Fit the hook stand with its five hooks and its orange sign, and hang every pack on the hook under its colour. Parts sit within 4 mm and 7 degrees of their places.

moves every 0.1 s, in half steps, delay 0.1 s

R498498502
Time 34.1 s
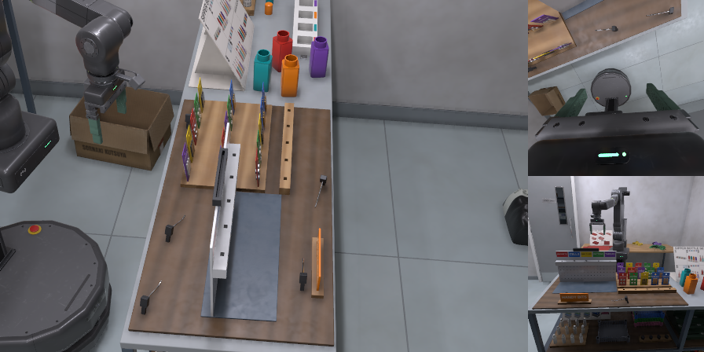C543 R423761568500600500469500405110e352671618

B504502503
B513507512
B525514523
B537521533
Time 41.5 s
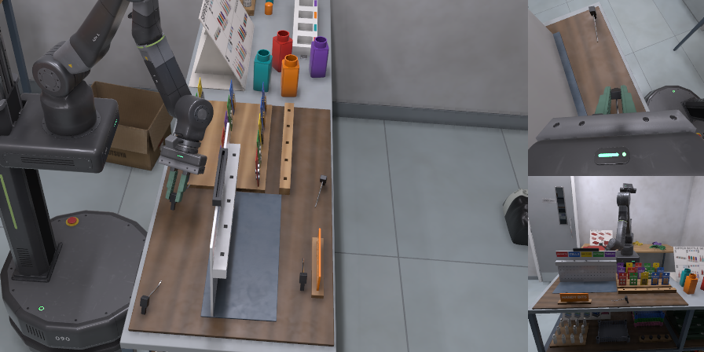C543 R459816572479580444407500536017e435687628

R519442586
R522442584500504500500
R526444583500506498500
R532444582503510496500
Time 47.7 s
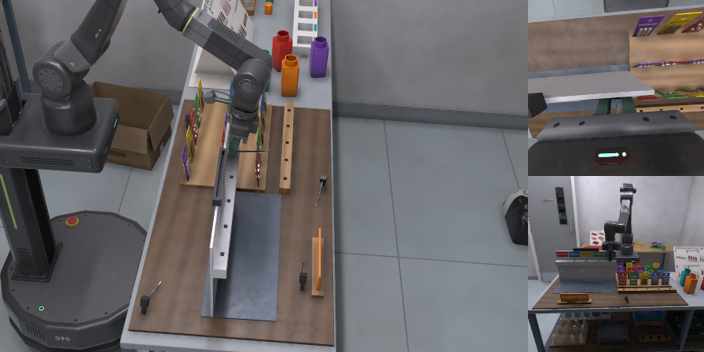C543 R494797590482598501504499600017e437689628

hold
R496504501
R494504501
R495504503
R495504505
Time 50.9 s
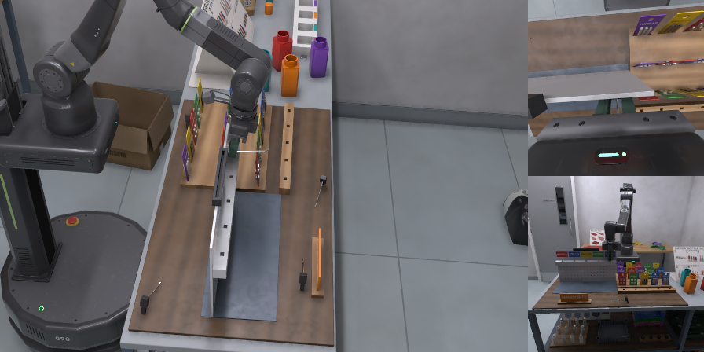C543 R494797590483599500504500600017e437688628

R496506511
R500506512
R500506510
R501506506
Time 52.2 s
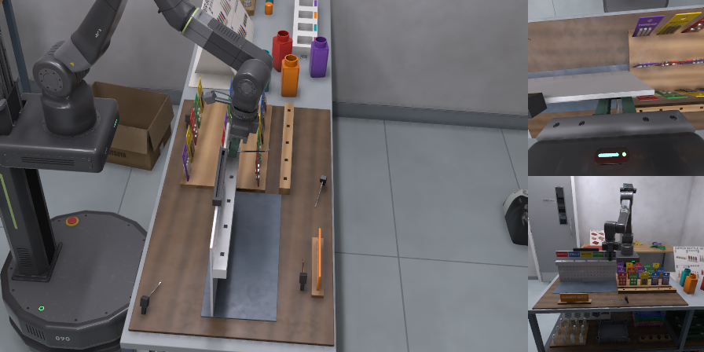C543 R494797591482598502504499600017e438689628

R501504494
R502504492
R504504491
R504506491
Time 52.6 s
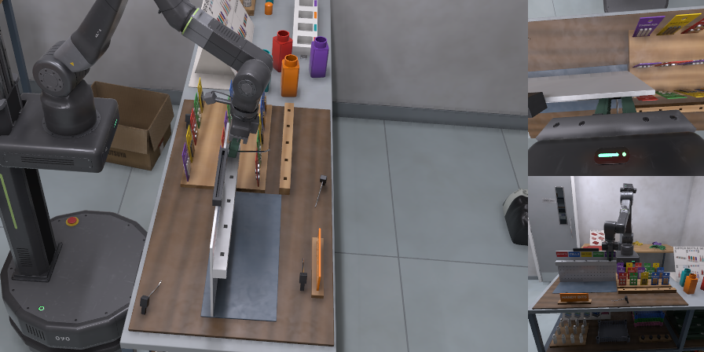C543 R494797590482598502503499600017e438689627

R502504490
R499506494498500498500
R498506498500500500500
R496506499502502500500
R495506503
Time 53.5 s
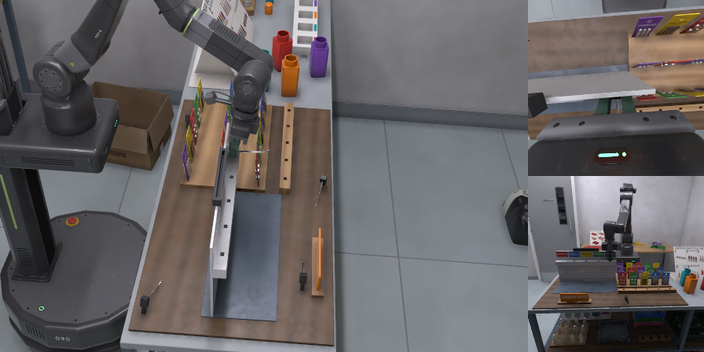C543 R494797590481598503504498600017e438689627

R500502502
R500504502
R500504500
R500506500
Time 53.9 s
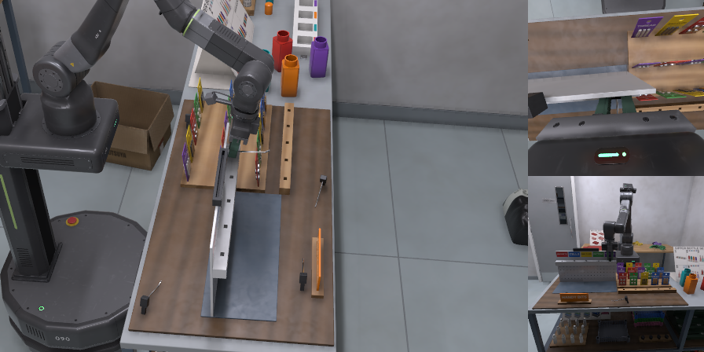C543 R494797590481598504504497600017e438690627

R500506498
R499506496
R499504494
hold
R498506491
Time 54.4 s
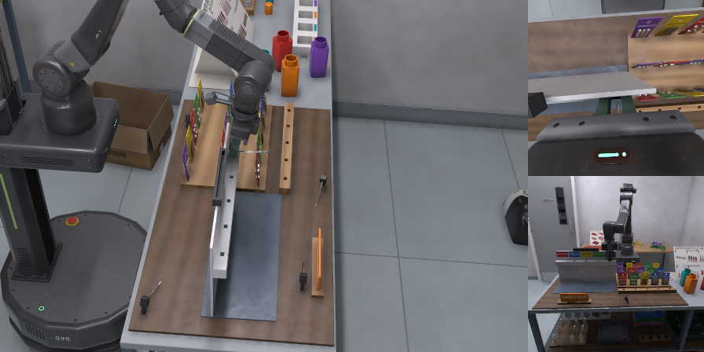C543 R494797590481598504504496600017e438690627

R496504489
R495504487
R494504489
R493506493
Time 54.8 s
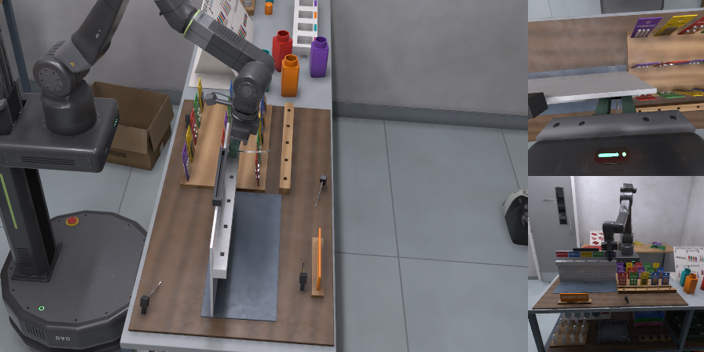C543 R494797590481598505504495600017e438690626

R495504497
R496504501
R495504503
R497504504
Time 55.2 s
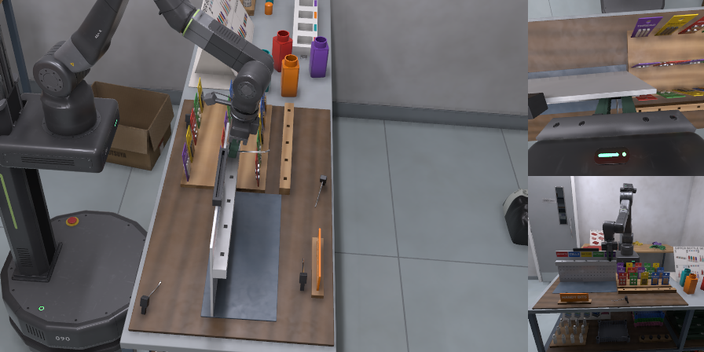C543 R494797590482598504504497600017e438689627

R497506505
R499506506
hold
R499504504
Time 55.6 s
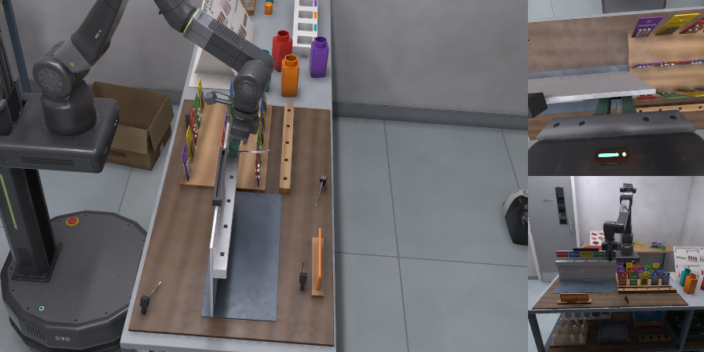C543 R494797590481598503504498600017e438689627

R497504505502498500500
R495506505
hold
R493504507
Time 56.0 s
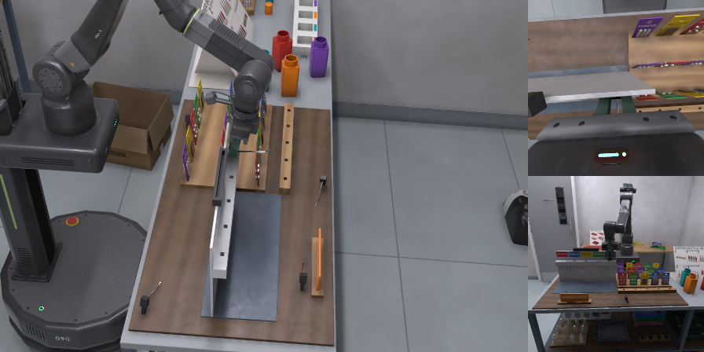C543 R494797590481598503503498600017e438689627

R491504506
R488506508
R486504507
R486506509
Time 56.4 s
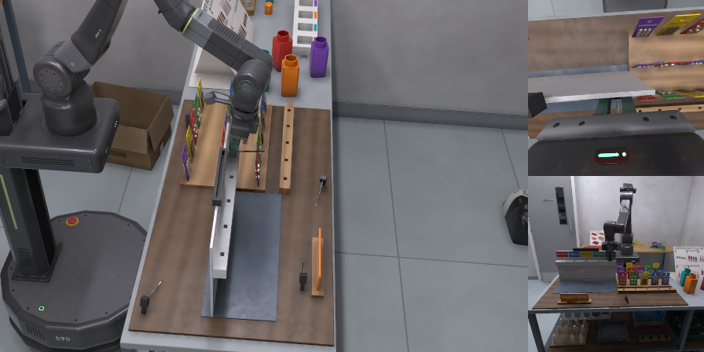C543 R494797591482598503503498600017e437689628

R490506508
R493506507
R497506504
R498506502
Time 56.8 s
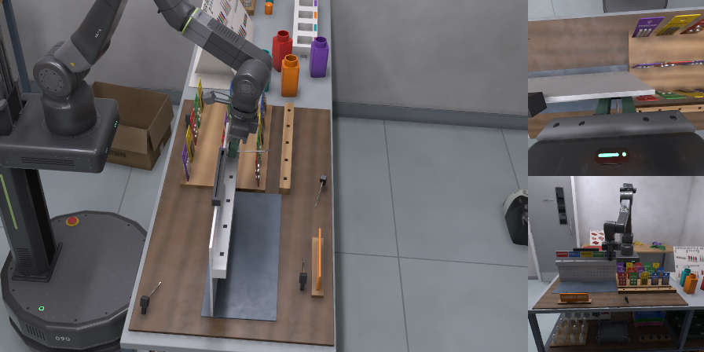C543 R494797591482598503503498600017e437689628

R498506502
R500506500
R502506500500502500500
hold
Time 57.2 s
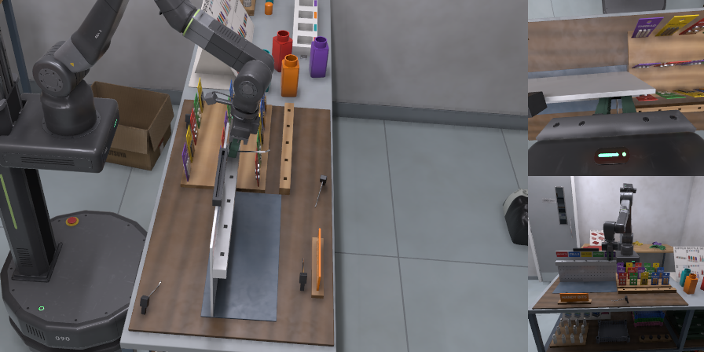C543 R494797590481598503504497600017e438690627

hold
R500504502
R500504502500502498500
R501504504
R499506506
R499504506
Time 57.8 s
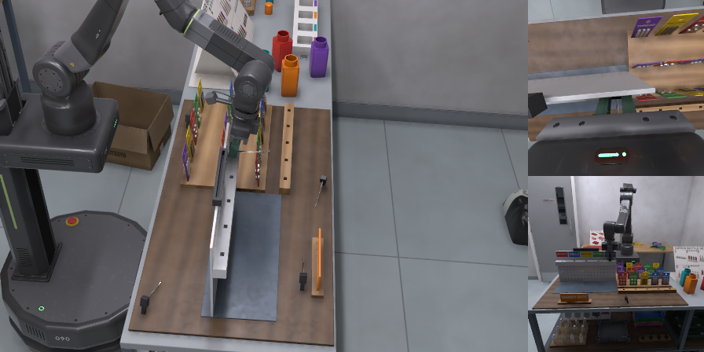C543 R494797590481598503505498600017e438690627

R500504508
R500504512
R500506512
R499506514
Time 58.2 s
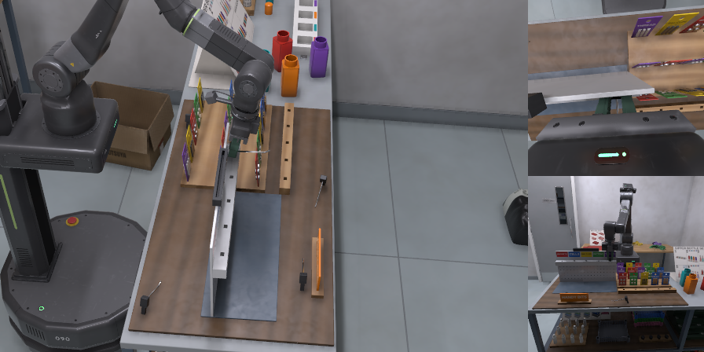C543 R494797591481598502505499600017e438689628

R501504516
hold
R502506513
R500506508506498499500
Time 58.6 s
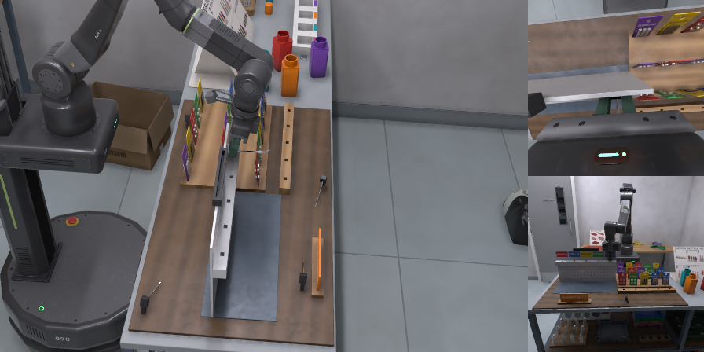C543 R494797591481598501505500600017e438689628

R499506504
R498506500
R496506497
R496504497
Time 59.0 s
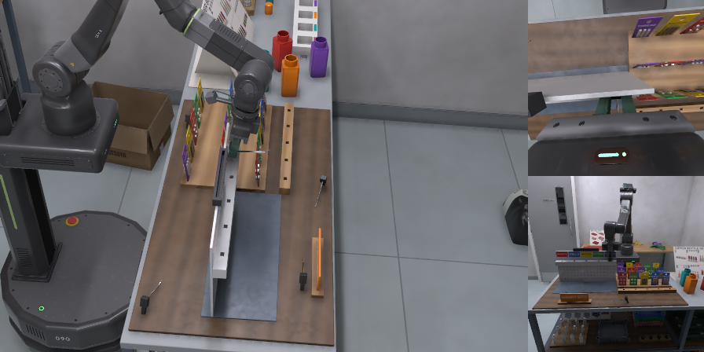C543 R494797591481598503504498600017e438690627

R496506497
hold
R496504499
hold
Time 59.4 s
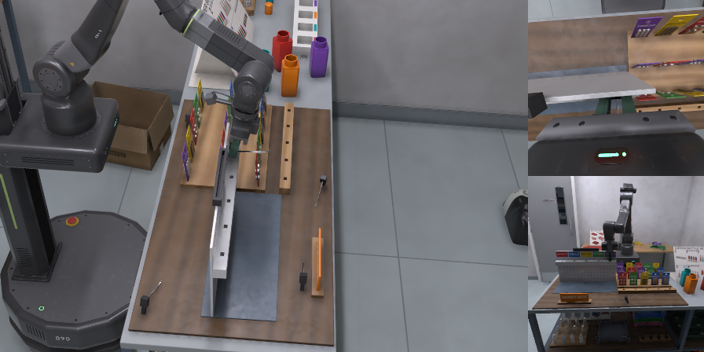C543 R494797590481598504504497600017e438690627

R498506500
hold
R500504502
R502504502
R504504501
R505506503
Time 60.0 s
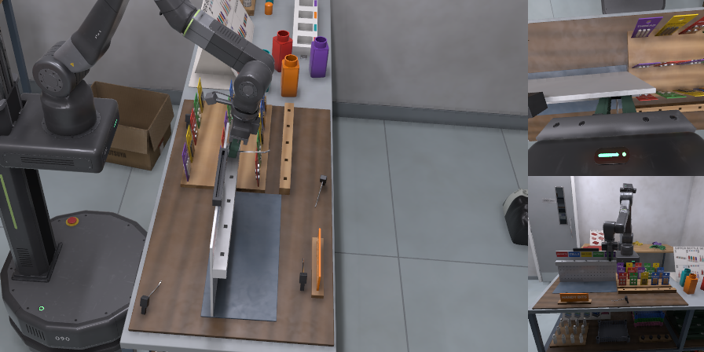C543 R494797590480598504504497600017e439690627

R507506504
R509504504
R511504504501502496500
R514504503
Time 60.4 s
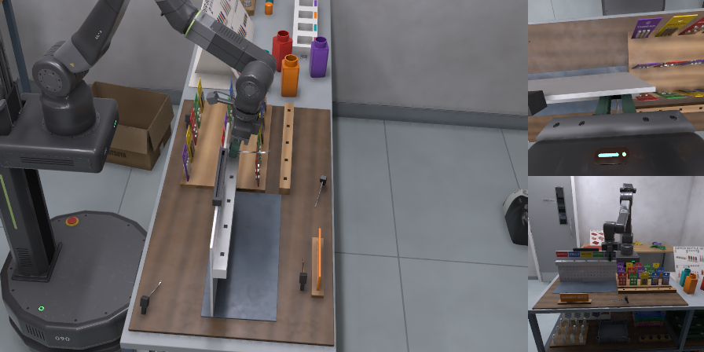C543 R495797590479598504505497600017e439691627

hold
R507504504
R502504502
R498504502
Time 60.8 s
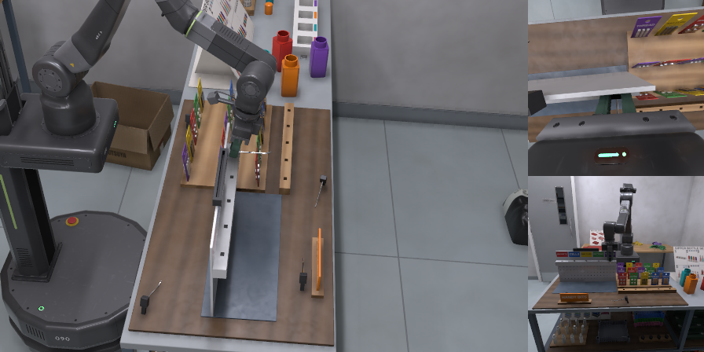C543 R495797590480598504505497600017e439690627

R495504503
R495504503500498498500
R495504503
hold
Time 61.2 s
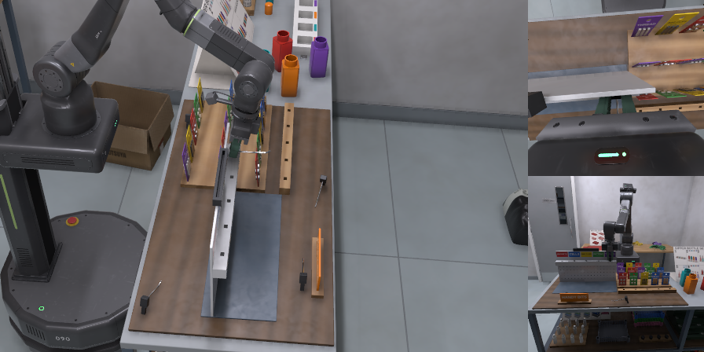C543 R495797590481598503504497600017e438690627

R496506501
hold
R498504502
R498504500
R500506498
hold
R501504496
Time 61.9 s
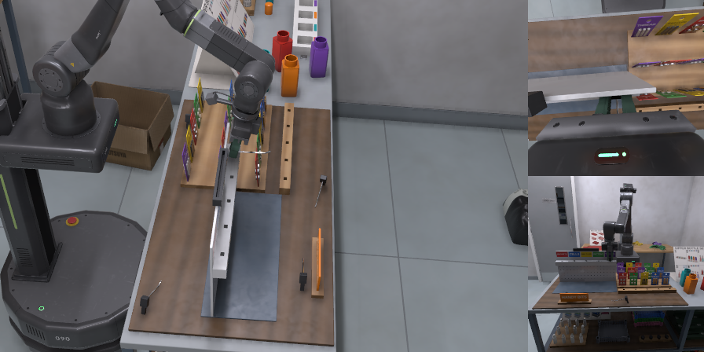C543 R495797590481598504504497600017e439690627

R503504495
R504506493
R504506491
R504504489
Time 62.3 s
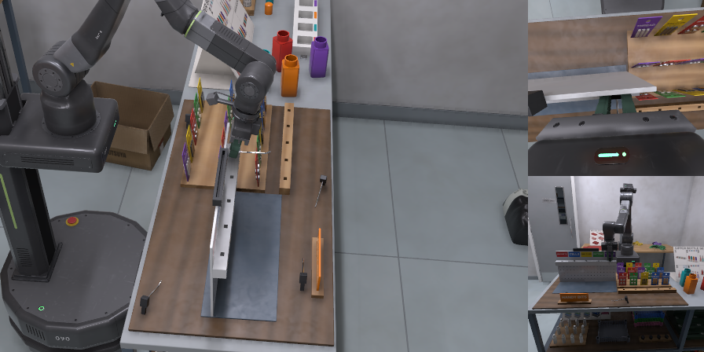C543 R495797590480598505504496600017e439691626

R502504490
R501504494
R498504498496502497500
R498504502
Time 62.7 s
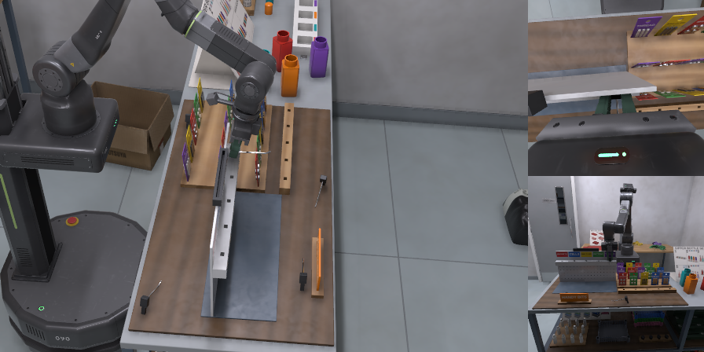C543 R495797590480598504505496600017e439690627

R495504503
R495504505
hold
R497504505
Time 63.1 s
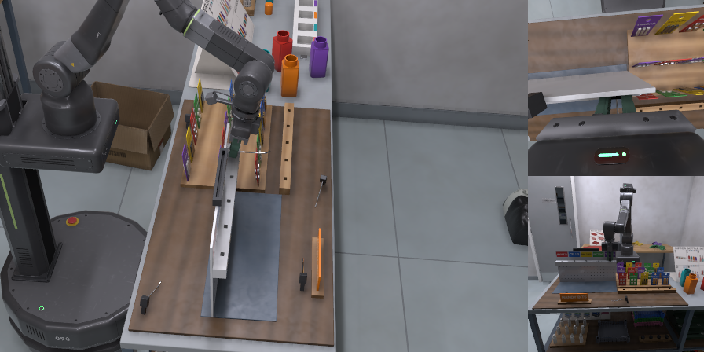C543 R495797591481598503505498600017e438690627

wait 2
R498498502500500500513
R497500504
R497504505502498500500
hold
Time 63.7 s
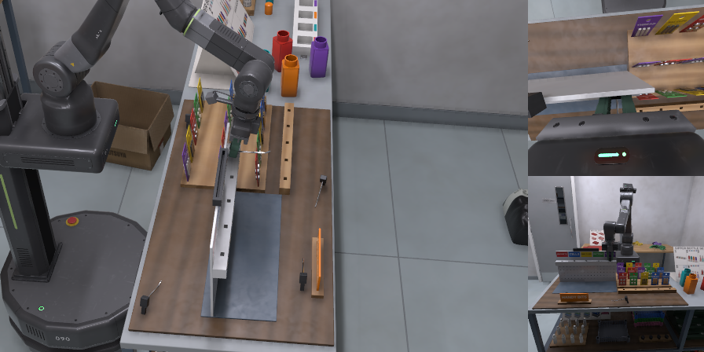C543 R495798591481598503505498600030e438690627

hold
hold
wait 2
R500498502500500498504
R504486501
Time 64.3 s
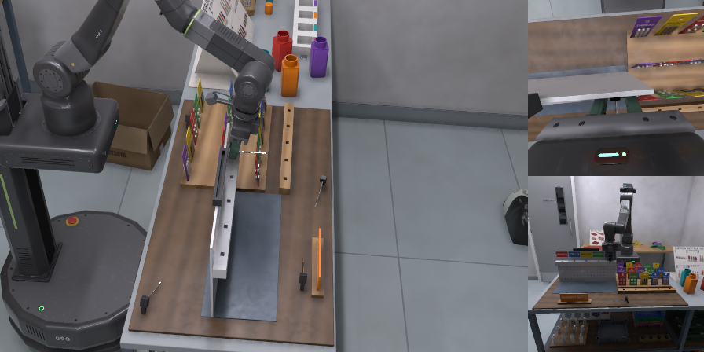C543 R495798591481598504504497600030e438690627

R510468500
R512460500
R512462500
R510470500
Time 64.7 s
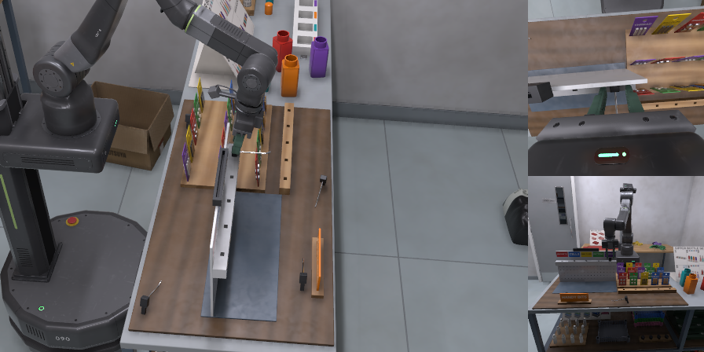C543 R498791591482598504504497600034e437689628

R506480499
R502488500
R500494500
hold
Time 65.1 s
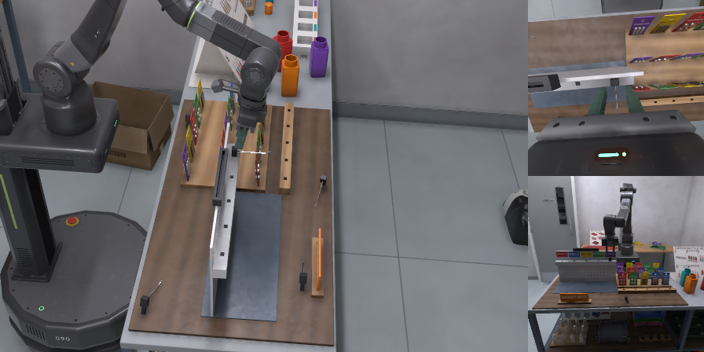C543 R499788591481598504504497600034e437688628

R498498502
hold
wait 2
R497476493500500502506
R493452484498498502500
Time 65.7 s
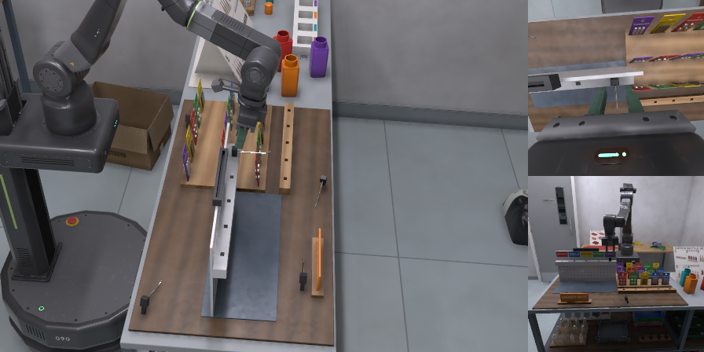C543 R499787591481598504504497600034e437688628

R484430468498492502500
R474420456497486505500
R461424439492474509500
R447440428489462514500
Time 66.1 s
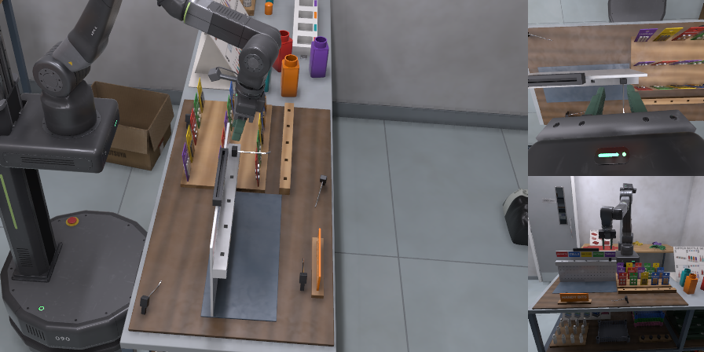C543 R495772582478598500496499600040e431685627

R435462420486454518500
R427482416484448519500
R425502416483442521500
R425516416483440521500
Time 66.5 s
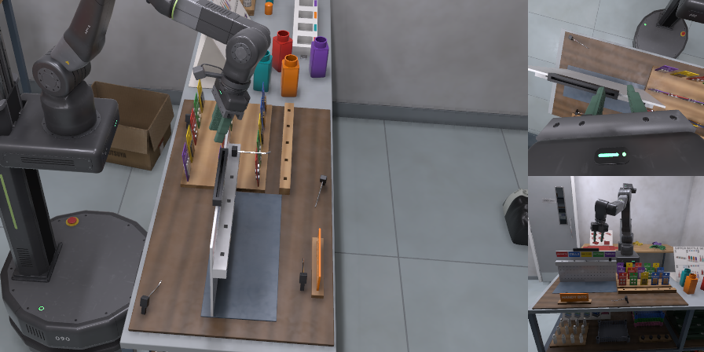C543 R481765564470593480461506592040e425682625

R429530416482444521500
R433540419482448519500
R440550423486452518500
R446556426487456516500
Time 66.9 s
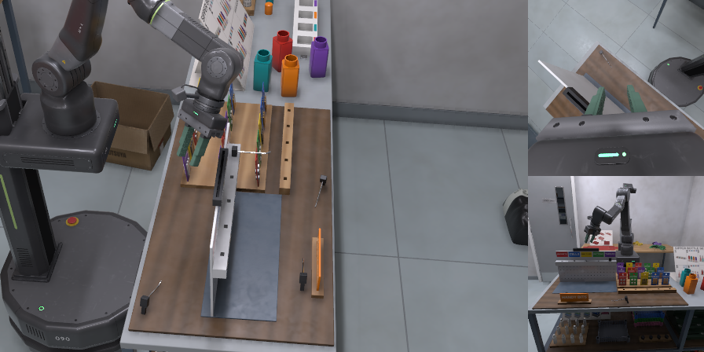C543 R466772546469585457426507567040e421681621

R453566429487462512500
R459572432490468510500
R466578436492474509500
R471584439494478507500
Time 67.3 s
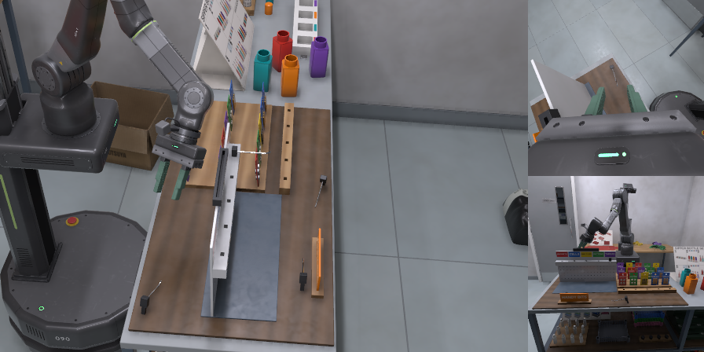C543 R456787530474578443411503545040e422684612

R477590444495482505500
R480592447495486503500
R482594449498490502500
R485592452498492502500
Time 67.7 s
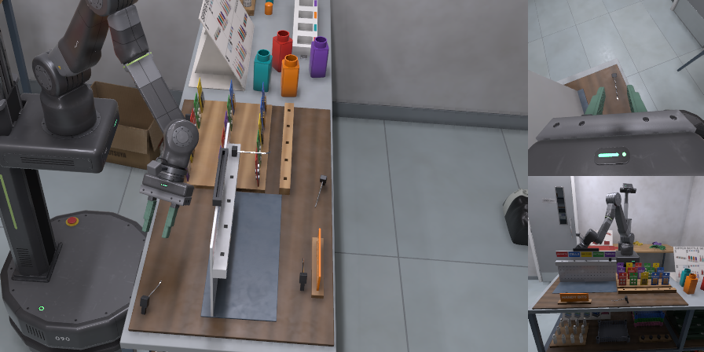C543 R452806518478575438406500534040e427695597

R488580461498492502500
R490564469498494500500
R492542480
R496526489500498500500
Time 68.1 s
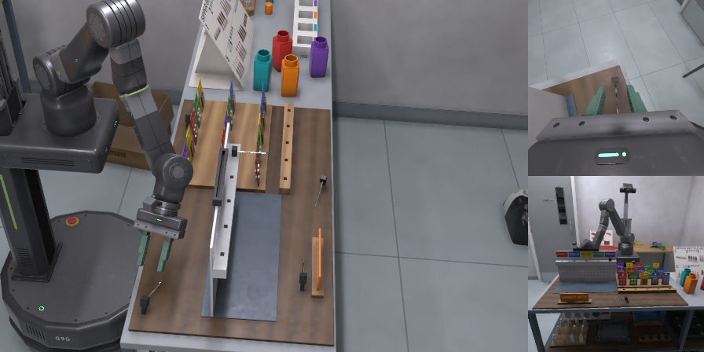C543 R449822509480574436404500530040e429704586

R497514495
R498506498
hold
hold
